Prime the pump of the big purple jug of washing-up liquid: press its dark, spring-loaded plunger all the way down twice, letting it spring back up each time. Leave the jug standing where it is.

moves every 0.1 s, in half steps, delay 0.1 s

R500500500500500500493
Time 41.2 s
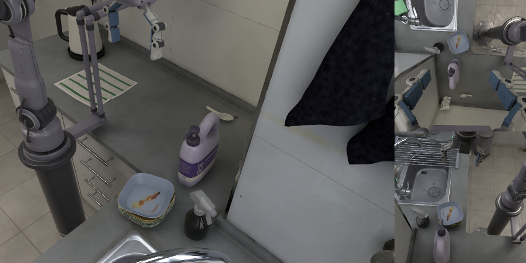C543 R472577391501600491421507561106

R498508501498496501500
R496522502496488500482
R493536504491480500500
R489550505488472499483
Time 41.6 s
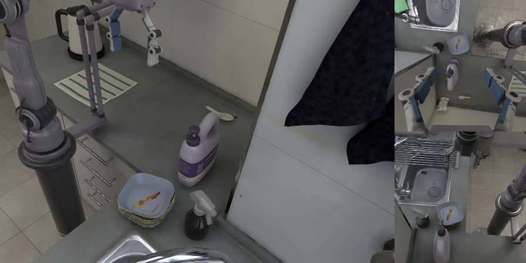C543 R472580391502599488417508556086

R488558506487468500500
R489560505485468501484
R489560505486466498500
R489560505486466498485
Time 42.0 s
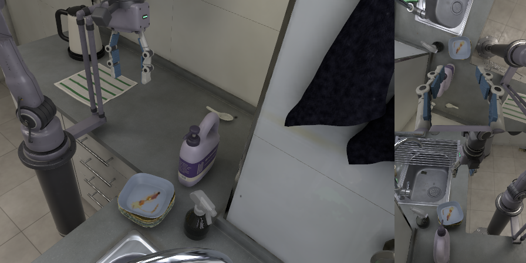C543 R470593393506597478407513533060

R491558505487468500500
R491558505487468500485
R493558504487468500500
R493560504485468501485
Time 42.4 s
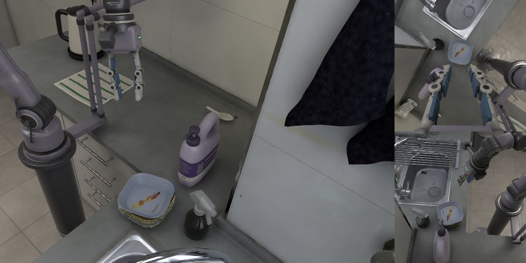C543 R467608394514594470401516504034

R493560504485466501500
R493560504487466500486
R494562501487468500500
R496562502487468500490
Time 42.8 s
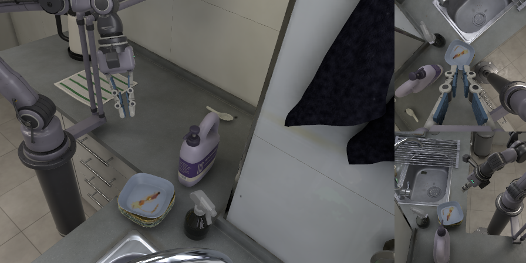C543 R466620394521591464403514480007

R498560501487466500500
R500560500487466500500
R500560500487468500500
R499560498487468500500
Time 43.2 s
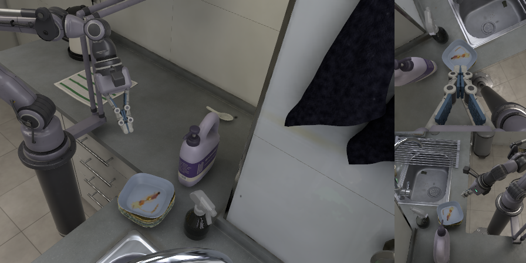C543 R466634394530587461411511455000

R503562496487466500500
R504560495487468500500
R504554495487470500500
R506548495488474499500
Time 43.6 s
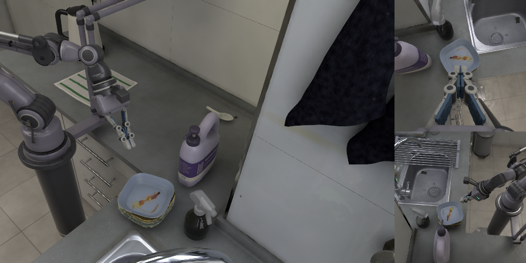C543 R467649393541582461428504431000

R507538496491480500500
R505526497494484501500
R504514498496490500500
R502506499
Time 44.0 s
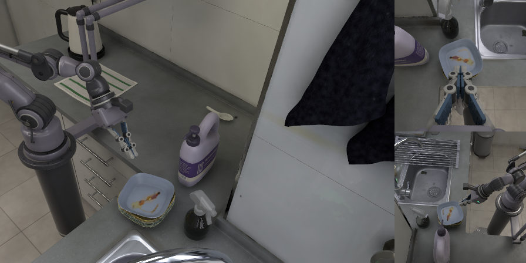C543 R468655392546580462437500423000

hold
hold
R512516487
R524534472
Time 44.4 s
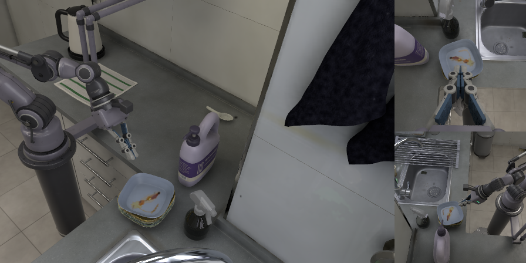C543 R468656392547580462437500423000

R533550463
R535564462
R528570468
R521572476
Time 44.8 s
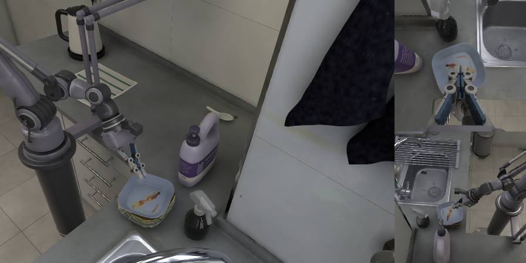C543 R476668384547580461437500423000

R514568484
R505558493
R501544497
R500530500
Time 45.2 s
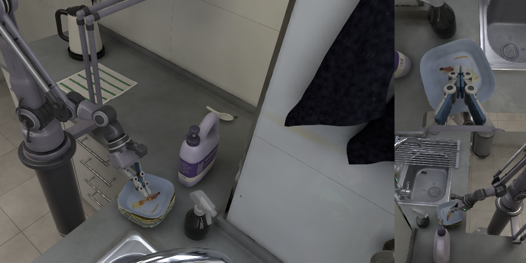C543 R478682381547579461437500423000

R499520503
R502512504
R505508504
R506508504
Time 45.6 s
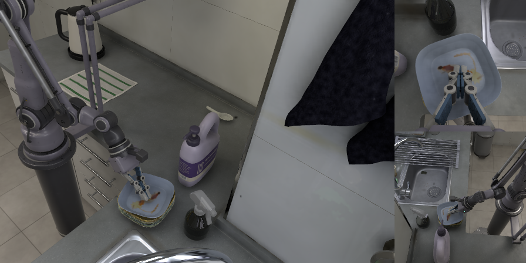C543 R479686381547580461437500423000

R506508504
R505506504
R505506504
hold
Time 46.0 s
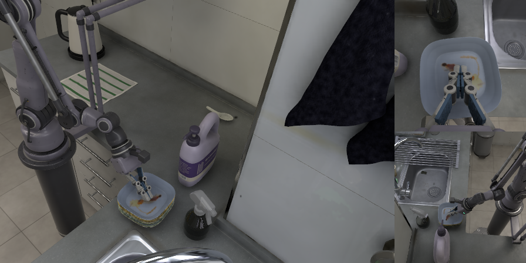C543 R480688382547580461437500423000

hold
R499502498
R500506500
R504506503
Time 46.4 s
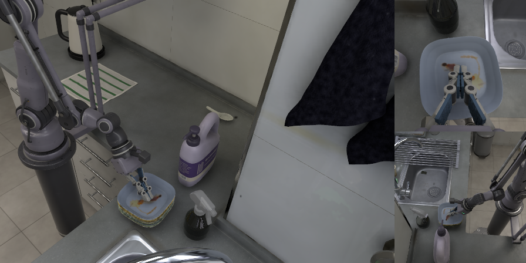C543 R480688382547580461437500423000

R510506506
R517506512
R527506518
R537506524
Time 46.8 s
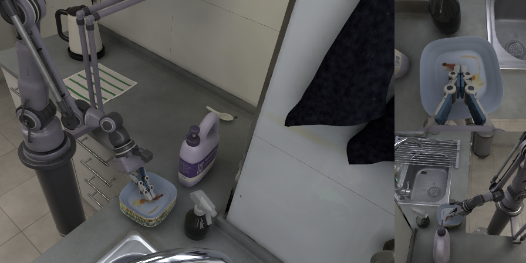C543 R482689384547579461437499423000

R540506525
R537504524
R532504519
R526506516
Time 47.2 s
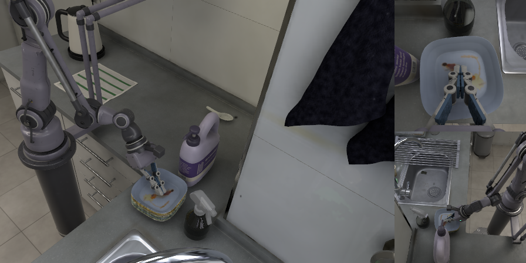C543 R491689389546580461436499423000

R517504512
hold
hold
R504506503
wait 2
R501486502502496499500
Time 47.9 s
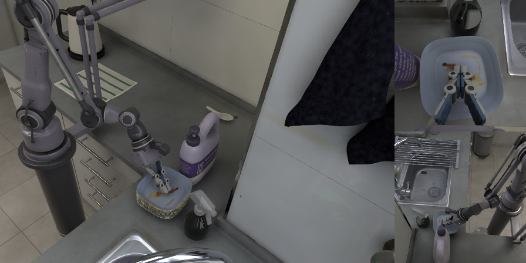C543 R493689390546579461437499423000

R499464503502492499500
R493438504500488500500
R492420506499484498500
R492412511499482498500
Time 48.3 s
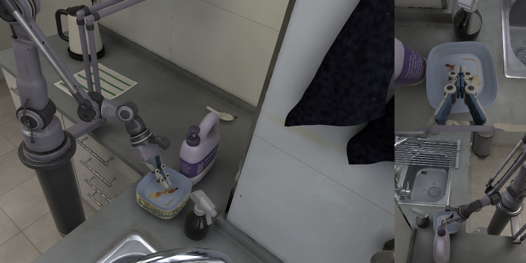C543 R492681391548580464441500419000

R490404516499482498500
R489400519500480496500
R492402520500480496500
R495402525498480496500
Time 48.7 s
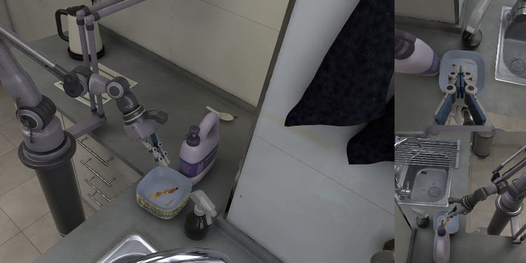C543 R490657395555579472454501411000

R498404530498480496500
R503404537498480496500
R510408542498480496500
R522426547499482498500
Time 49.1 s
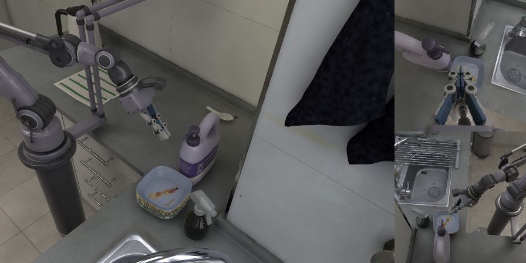C543 R489636402560578480468500405000

R532450549499484498500
R534472541499486498500
R532490531501490497500
R521500519
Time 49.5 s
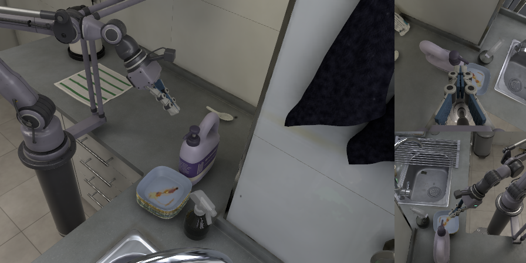C543 R495627410562577485478499402000

hold
R501500502500498500500
hold
hold
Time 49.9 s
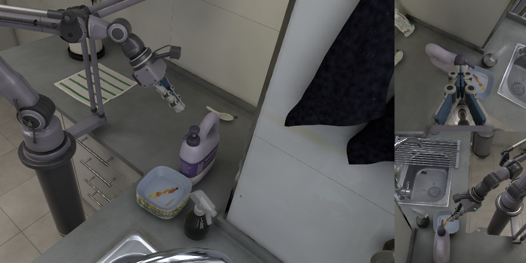C543 R498627413563577487480500402000

R518506495
R537514493
R547522492
R549530491
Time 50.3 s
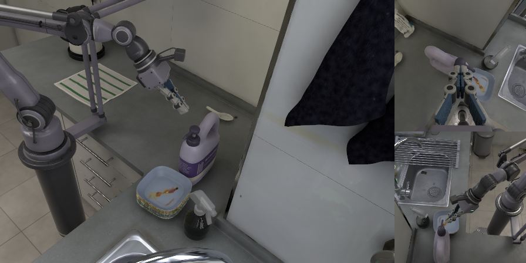C543 R502628412563577488480500402000

R537536493
R521538496
R508538498
R502534499
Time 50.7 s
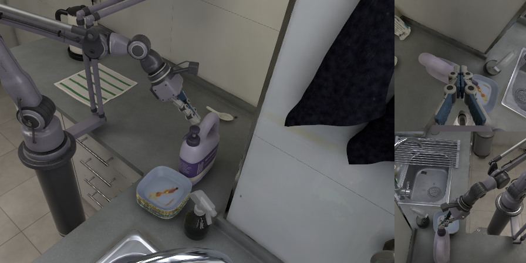C543 R510637410563577487480500402000

R498530501
R498526501
R498524501
R498522501
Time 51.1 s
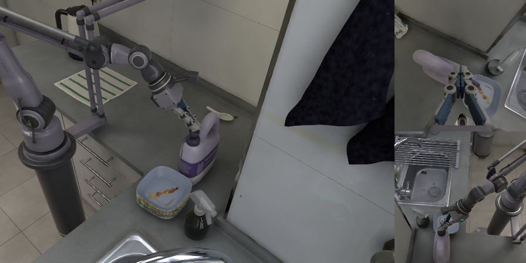C543 R510642410564576487480500402000

R500518500
hold
hold
R500500500
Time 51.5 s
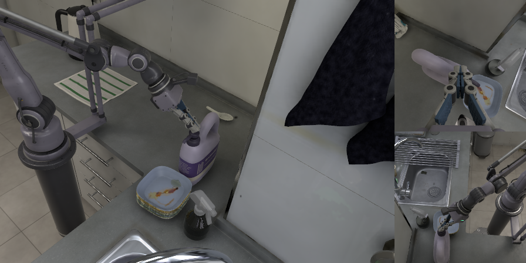C543 R510642410564576487480500402000

R500486500
R500480500
R498480501
R498486501
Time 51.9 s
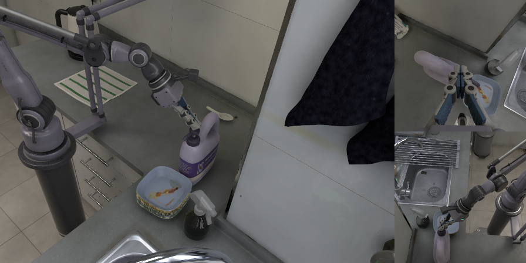C543 R510639410563576487481500402000

hold
R500510500
R500524500
R500528500
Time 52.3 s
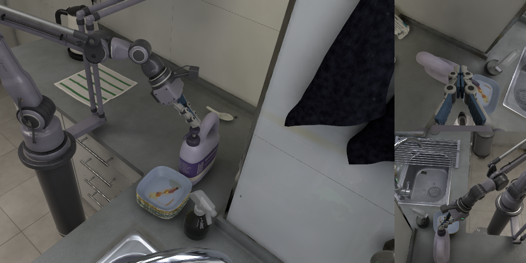C543 R510638410563577488480500402000

R500528500
R500528500
R500524500
hold
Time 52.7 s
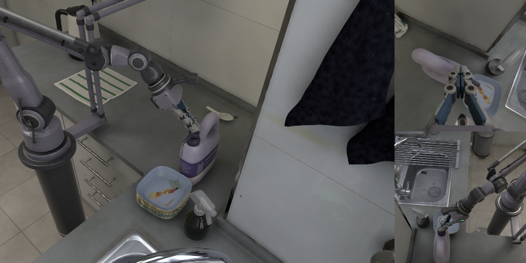C543 R510642410564576487481500402000

hold
hold
R502502499
R502484499
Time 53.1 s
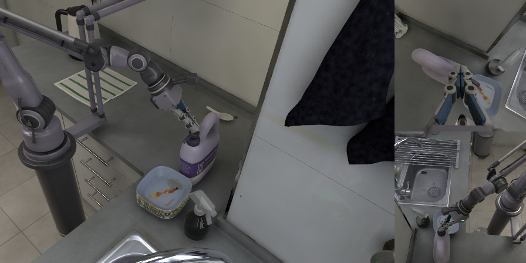C543 R510642410564576487481500402000

R502468499
R499462498500502500500
R485466492500506500500
R467476483500510500500
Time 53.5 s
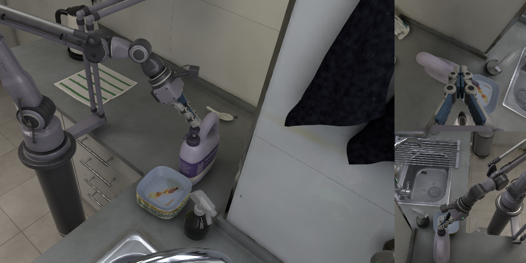C543 R510636410563577487480500402000

R452490475500514500500
R440500470501518502500
R434520466501522502500
R435540466501524502500
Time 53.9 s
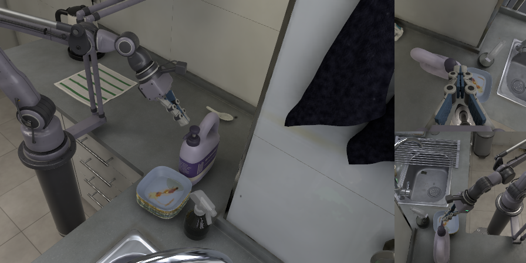C543 R498634404560577480468501405000

R444560470501524502500
R459572476500524504500
R471580483500524504500
R482584487501524502500
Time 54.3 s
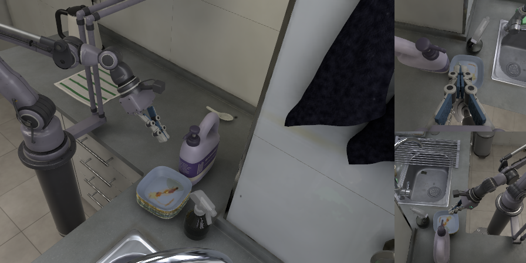C543 R487648398554579470451500413000

R490576489501520502500
R495564494502516504500
R498548496502514504500
R499534498501510502500
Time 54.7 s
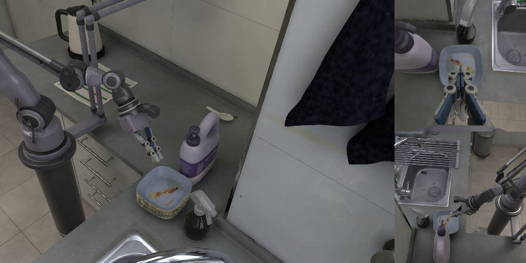C543 R485664396548580463439500421000

R500518500
hold
hold
hold
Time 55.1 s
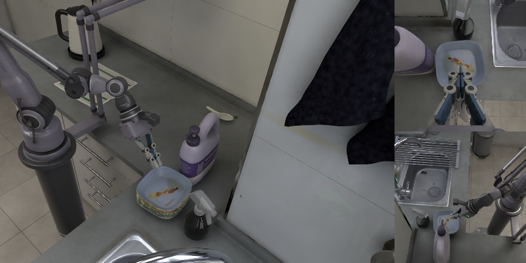C543 R485667396547580462437500423000

R512514487
R523534475
R528554470
R526566471
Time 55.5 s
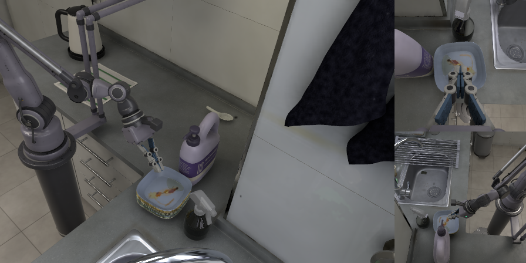C543 R487671393547580462437500423000

R519564479
R507554492
R502538499
R500524500
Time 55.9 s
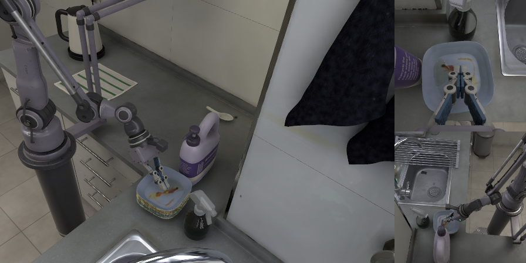C543 R491684389547580462437500422000

R500516500
R498512501
R496508497
R490506494
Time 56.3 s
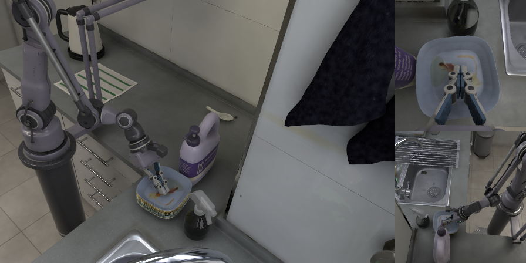C543 R491689389547579462437500422000

R481506489
R474508484
R467506479
R462506474
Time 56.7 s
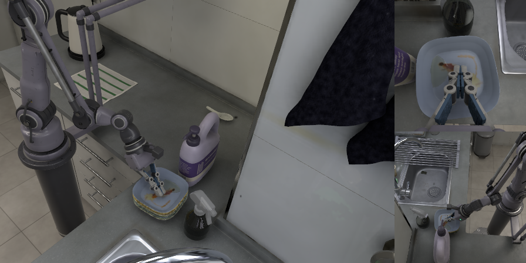C543 R487689386548579462437501422000

R462506474
R466508477
R474508484
R478506489500502504500
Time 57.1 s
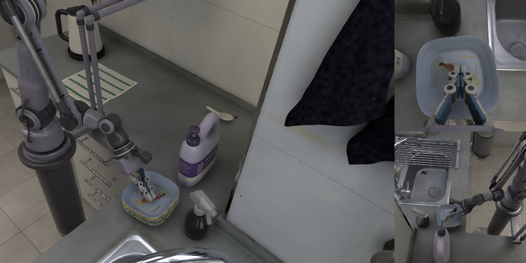C543 R481689382548579462437501422000

hold
hold
hold
hold
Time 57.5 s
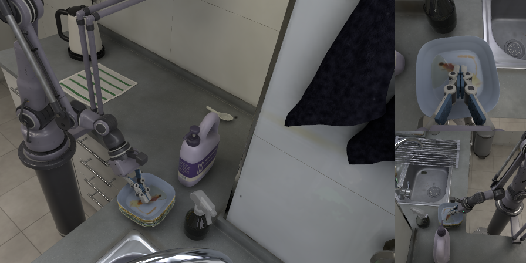C543 R479689381547579462437500422000

hold
hold
hold
hold
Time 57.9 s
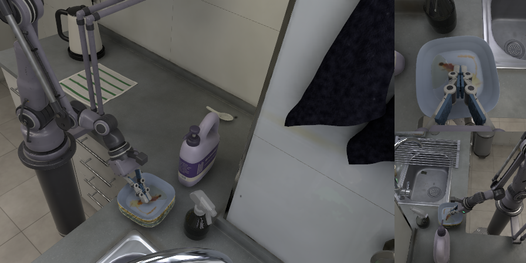C543 R479689381547579462437500422000

R497492499
R500476500
R503458501
R500444500500500500540
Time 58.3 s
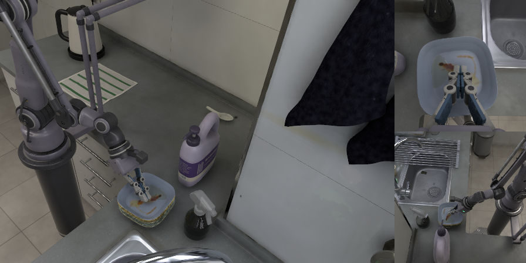C543 R479686381546580462437500423000

R493440504499500498540
R488442508499500498540
R481442516499500498540
R473440523499500498540
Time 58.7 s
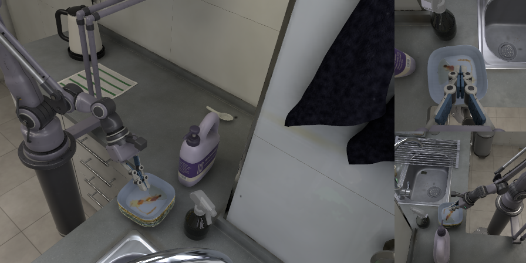C543 R477672382546580462436500423000

R467444528499500498540
R464448530499500498540
R468458525500500500540
R476470519500500500540
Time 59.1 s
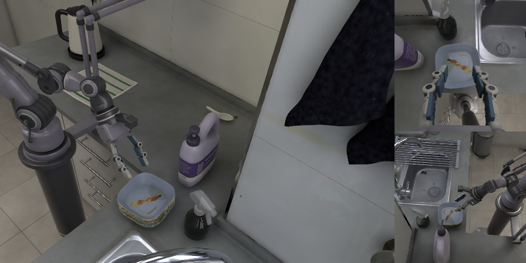C543 R470661388546580462436500423057

R488484511499500498526
hold
hold
hold
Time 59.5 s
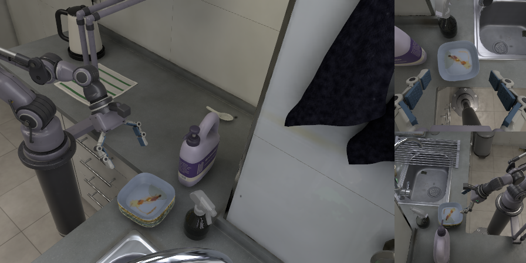C543 R467657391547580462436500423106

hold
hold
hold
hold
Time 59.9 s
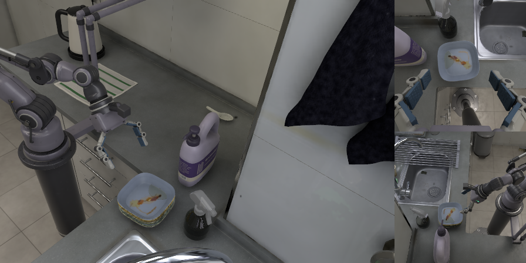C543 R467657391547580461436500423106

hold
hold
hold
hold
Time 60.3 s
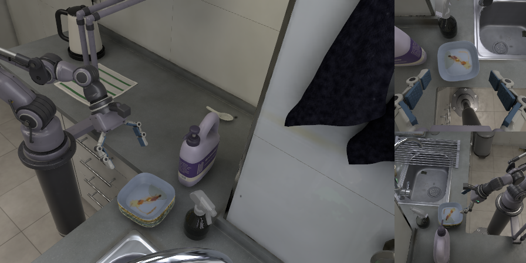C543 R467657391547580461436500423106

hold
hold
hold
hold
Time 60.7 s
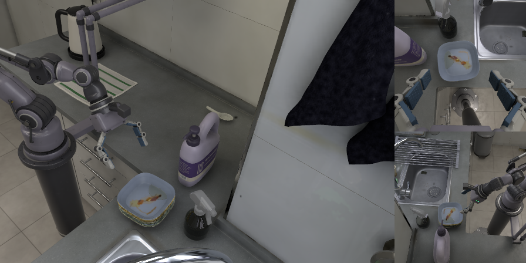C543 R467657391547580461436500423106

hold
hold
hold
hold
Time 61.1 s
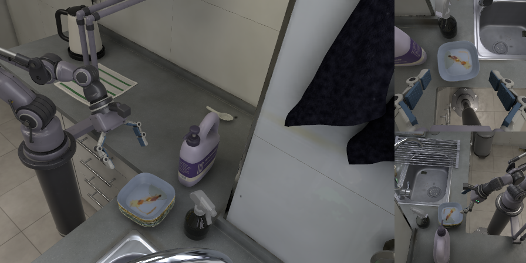C543 R467657391547580461436500423106

done
